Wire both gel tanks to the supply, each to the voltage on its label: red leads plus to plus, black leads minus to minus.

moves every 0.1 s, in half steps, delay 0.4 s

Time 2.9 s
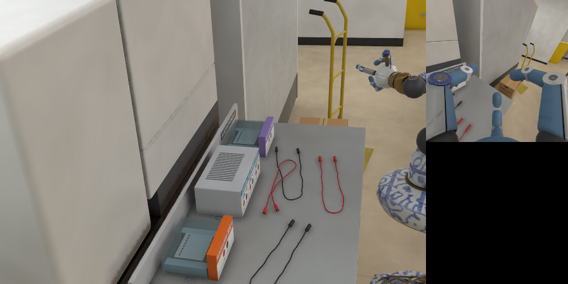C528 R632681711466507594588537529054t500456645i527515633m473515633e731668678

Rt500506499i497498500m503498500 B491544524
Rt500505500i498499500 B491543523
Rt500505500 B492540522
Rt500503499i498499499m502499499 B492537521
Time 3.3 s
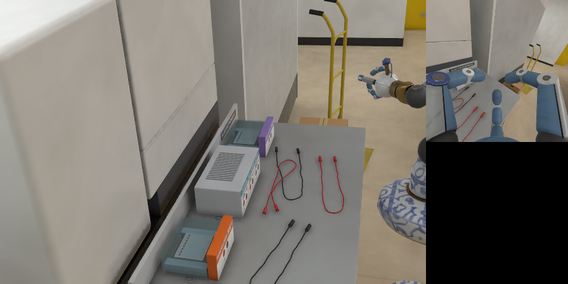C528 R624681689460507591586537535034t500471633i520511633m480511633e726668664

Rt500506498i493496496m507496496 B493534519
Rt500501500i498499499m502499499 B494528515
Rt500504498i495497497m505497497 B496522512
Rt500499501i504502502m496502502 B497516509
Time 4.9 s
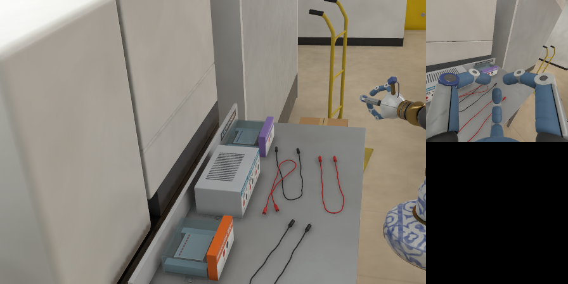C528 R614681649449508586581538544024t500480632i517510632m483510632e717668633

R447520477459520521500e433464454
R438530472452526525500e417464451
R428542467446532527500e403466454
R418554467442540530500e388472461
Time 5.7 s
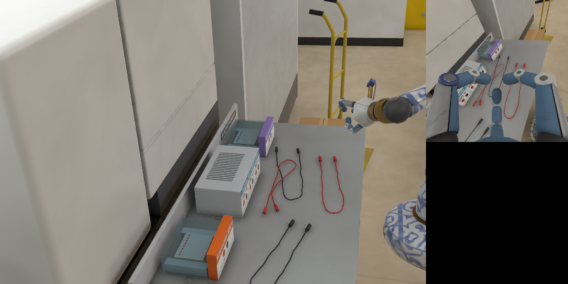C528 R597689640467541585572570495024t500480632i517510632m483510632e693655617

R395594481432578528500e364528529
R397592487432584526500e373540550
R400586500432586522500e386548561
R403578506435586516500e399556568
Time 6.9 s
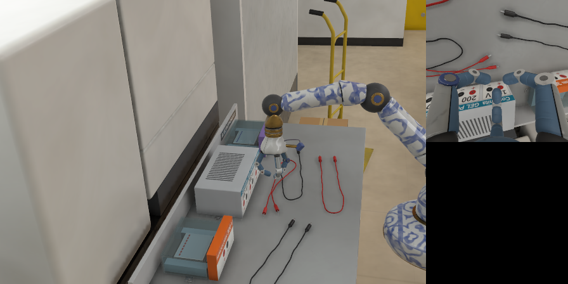C528 R533742634497598479418486444024t500480632i517510632m483510632e617676638

R489506515490514499500
R496502504496504502500
hold
hold
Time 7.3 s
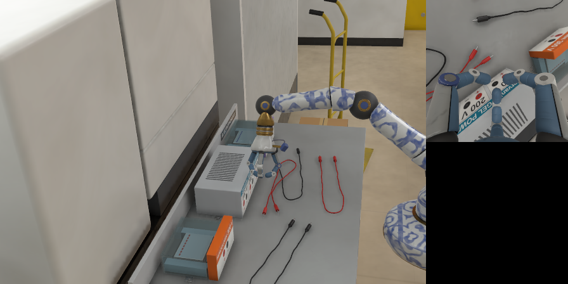C528 R524747642487590458404478481024t500480632i517510632m483510632e612687650

hold
R506518498
R510538497502498500500
R514554493502496500500
R517564491500496500500
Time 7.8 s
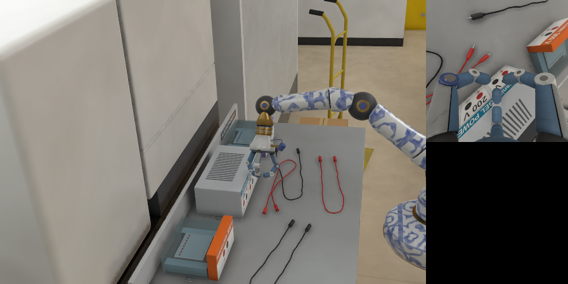C528 R523747643485588456404477486024t500480632i517510632m483510632e612689652

R516566493500496500500
R516560493500496500500
R512548493502496500500
R508534497
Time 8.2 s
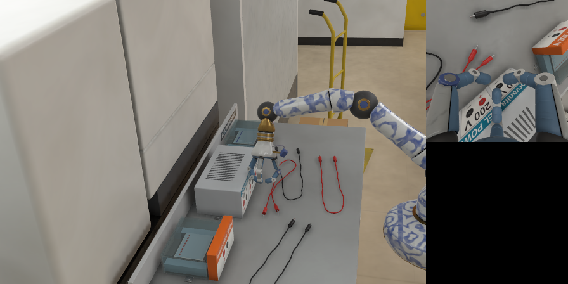C528 R525755642486589456404477484024t500480632i517510632m483510632e613688653

R506518498
hold
hold
hold
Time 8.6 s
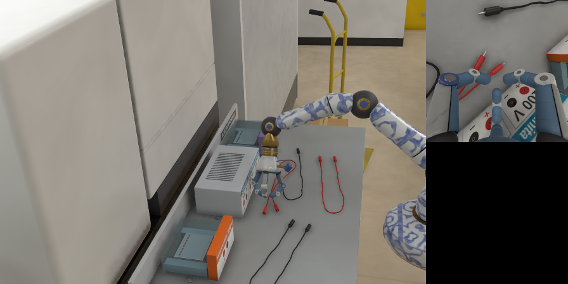C528 R529768640487589456405477481024t500480632i517510632m483510632e614689655

R495506492
R489516483498500500500
R487522481
R489524483
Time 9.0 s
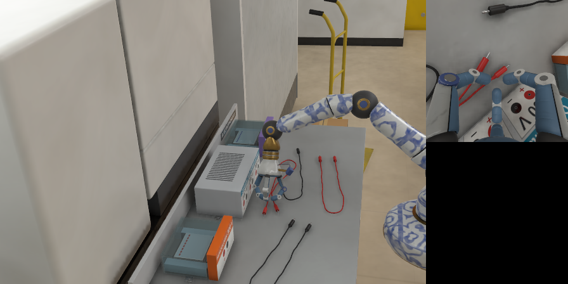C528 R529770640487589456405477481024t500480632i517510632m483510632e614689656

R493524488
R497524492
R498526494
R496528496t500497503
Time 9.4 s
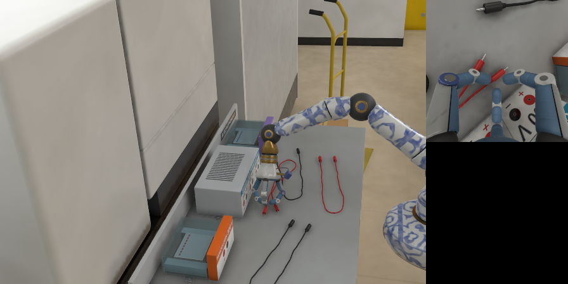C528 R527773637488589455405477481024t500480632i517510632m483510632e611692655

R496528496
Rt500495505
Rt500494506
Rt500493507
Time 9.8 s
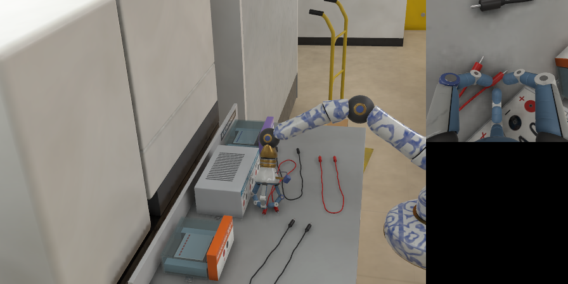C528 R527776635488589456404478481021t500483629i517510632m483510632e610693654

R496524498t500492507
R498508506t500492507
R501490518t500491506
R506476526t500492505
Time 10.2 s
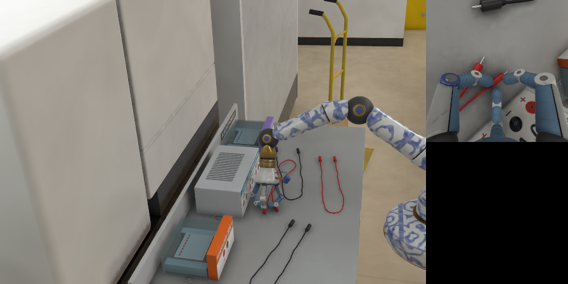C528 R527776635490590457404480481021t500484629i517510632m483510632e609694653

R507466522t500497501
R503476512t500503497
Rt500505496
hold
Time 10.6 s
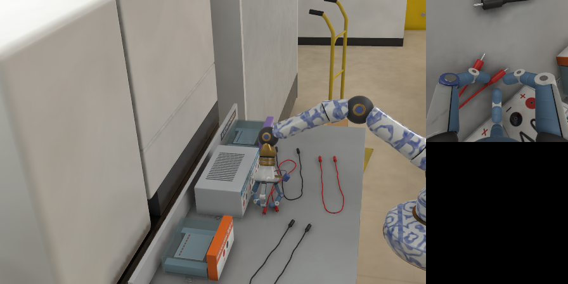C528 R527774638489589456404479481026t500476636i517510632m483510632e610693654

hold
R505502486506500498500
R508508476510502497500
R505514478508502499500
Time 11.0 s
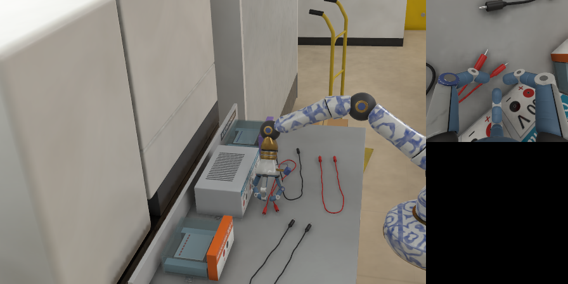C528 R528770640488589456405477481025t500478634i517510632m483510632e612691655

R503520488506502498500
R503520492
R500516496500500500500
hold
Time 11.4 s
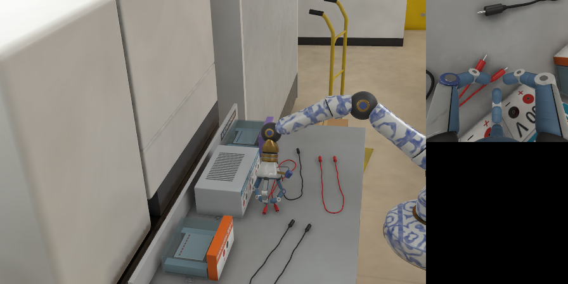C528 R529772637488591460404479481024t500479633i517510632m483510632e612689653

hold
hold
R500504500
R500508500
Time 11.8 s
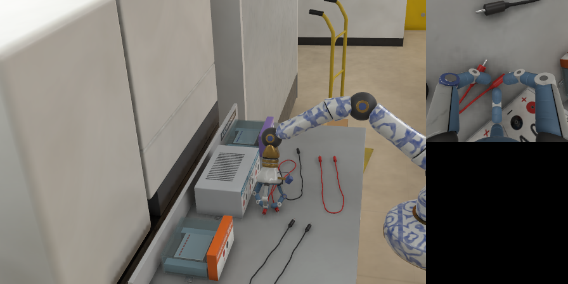C528 R529775636489591461404480481023t500480633i517510632m483510632e612689652

R500508500
hold
hold
Rt500503501i496498500m504498500
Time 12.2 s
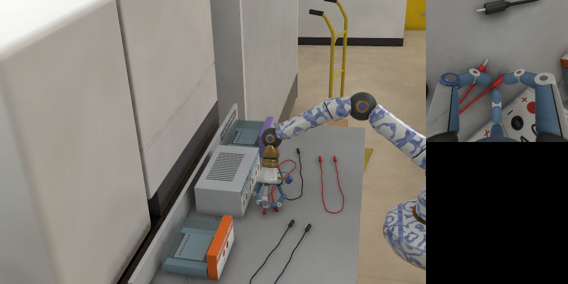C528 R529776636489591461404480481023t500481632i517510632m483510632e611689652

hold
Rt500503501i496498500m504498500
Rt500503501i496498500m504498500
Rt500503501
Rt500499501i499500500m501500500
Rt500502499i496497497m504498497
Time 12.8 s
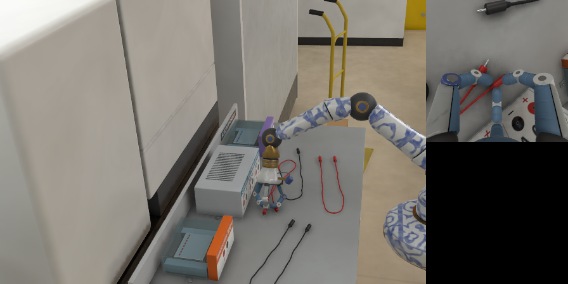C528 R529776636489592461404480481018t500484631i515509632m485508632e611690652

R498506498t500505497i492495494m508495494
Rt500507496i490494493m510494493
R498506498
Rt500497504i503503504m497502504
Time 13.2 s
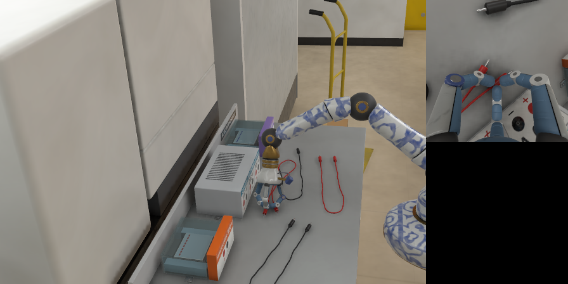C528 R529776636489592461404480481010t500487632i512507632m489507632e611690652

Rt500496505
Rt500495505
Rt500495504
Rm498501501
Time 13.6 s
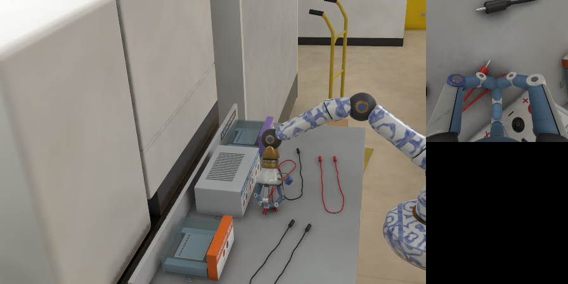C528 R529776636489592461404480481000t500491629i506503628m494504629e611690652

R500508498t500496503m498501501
Rt500496503m498501501
Rm498501501
R498502498
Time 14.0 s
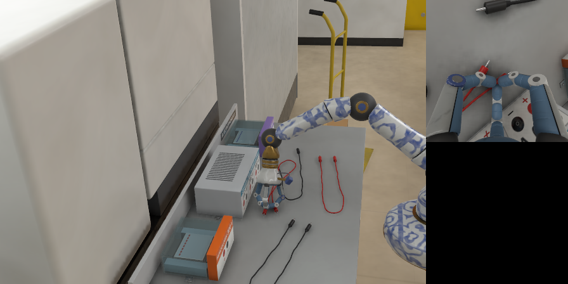C528 R529776636489592461404480481005t500489632i510506632m491505632e611690652

R498490498t500498502
R500474498
R500458500t500502499m500499500
R500454500t500503498m501499500
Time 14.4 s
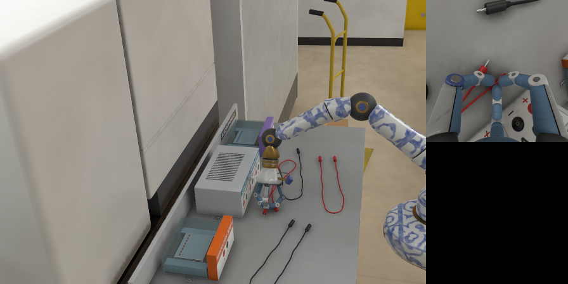C528 R529776636489592462404480481008t500487633i510506633m490506632e611690652

R500458500
R500470500
hold
hold
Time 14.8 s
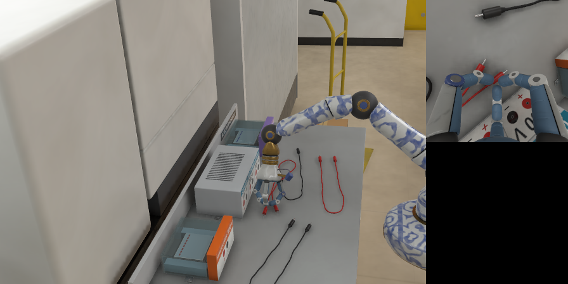C528 R529771635489592461404480481010t500485635i510506633m489506633e612688651

hold
R500498500t500494500i505503500m495503500
Rt500492500i507504500m493504500
R500498500
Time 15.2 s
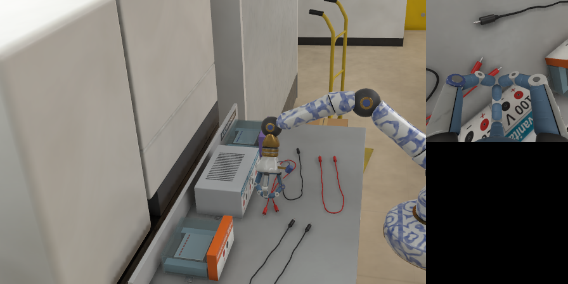C528 R529765635488592461404480481008t500488633i510506633m490506633e614685650

hold
R500498500
R500498502
R503504510498500502500
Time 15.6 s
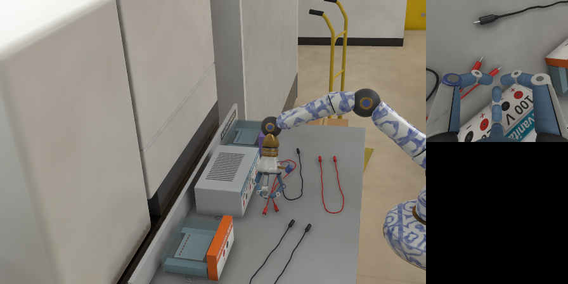C528 R529764635489591461404480481019t500482633i515508632m485508633e614685650

R507512518494500502500
R506512524492500501500
R506512524492500501500
R505506516
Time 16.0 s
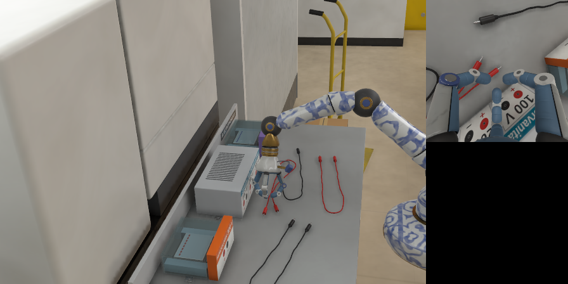C528 R529764636488591461404480481023t500480633i517510633m483510633e614685650

R502502504498500502500
R500500500
hold
hold
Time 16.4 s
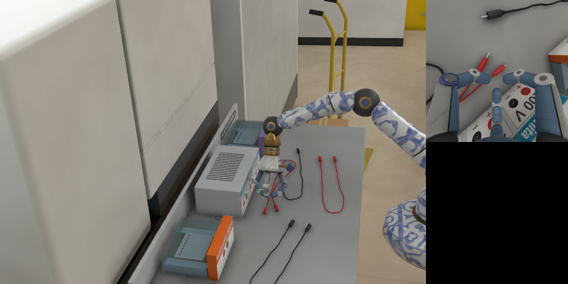C528 R530767641487589456404477482024t500480633i517510633m483510633e615687655

hold
R499506490504500498500
R495514480508500497500
R493522478508500497500
R495524480508502499500
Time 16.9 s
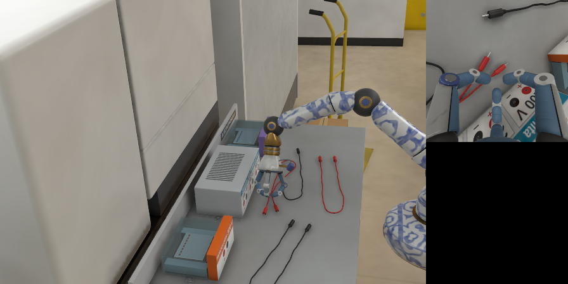C528 R530767641486589456404477482024t500480633i517510633m483510633e615688655

R497524486
R499522490502500498500
R498518496
R500514498
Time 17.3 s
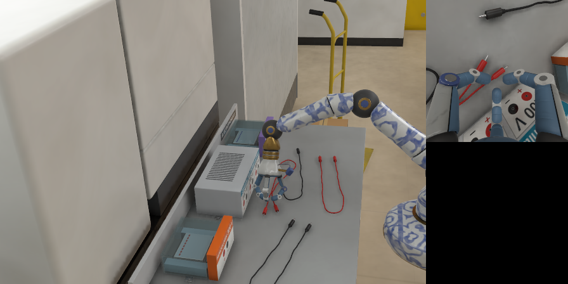C528 R529770637488591460404479481024t500480633i517510633m483510633e613688653

hold
R500502500
Rt500499500
hold
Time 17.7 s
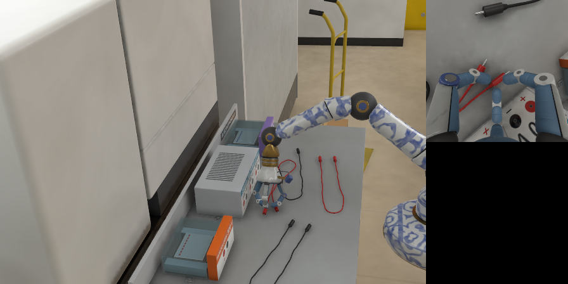C528 R529775635489592462404481481024t500480633i517510633m483510633e611689651

hold
hold
R500502500
R500504500
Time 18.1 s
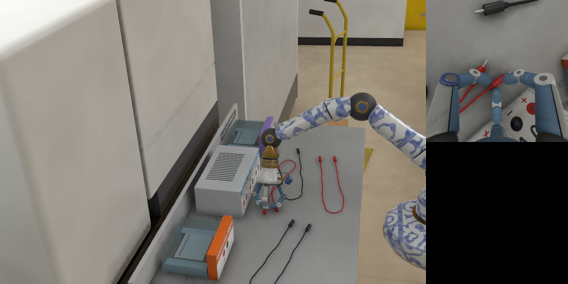C528 R529776635489592462404481481023t500481632i517510633m483510633e611689651

Rt500498501
hold
Rt500498502
hold
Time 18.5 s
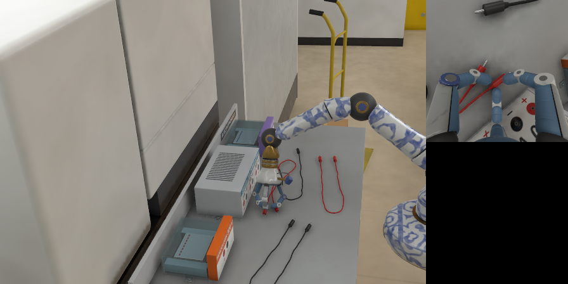C528 R529776635489592462404481481023t500481632i517510633m483510633e611689651

Rt500501502i497499500m503499500
Rt500504501i496497500m505498500
Ri496497500
Rt500504501i496497500m505497500
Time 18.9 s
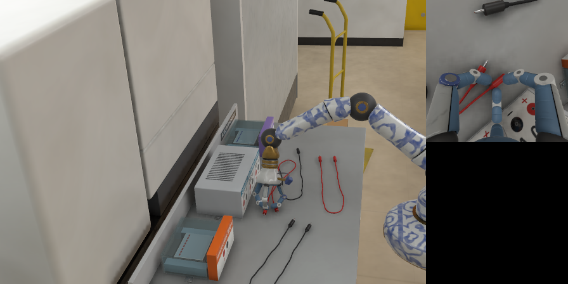C528 R529776635489592462404481481023t500481632i517510633m483510633e611689651

Rt500499500i499500499m501499499
Rt500502499i496498498m504497498
R500504500t500505497i492496495m508496495
R500504498t500508496i489494493m511494493
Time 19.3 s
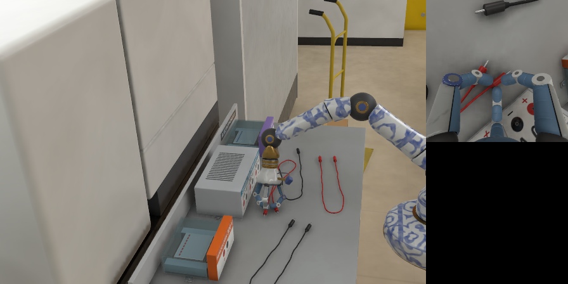C528 R529776635489592462404481481015t500484632i514508633m486508633e611689651

R498504498
R498506498t500497503i504502503m496502503
Rt500496504i504503504
Rt500496505
